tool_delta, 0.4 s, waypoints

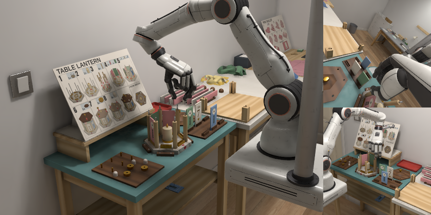R 61 532 1547, 2 100 1, 98 -1 -21, 28, tips 21 42 177, 34 91 178, 9 91 178, -14 57 94, -30 55 85. Base. Camera 720, -1 35 94, 100 3 0

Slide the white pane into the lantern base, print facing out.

R602564541502499547501t500500500i500500500m500500500r500500500l500500499
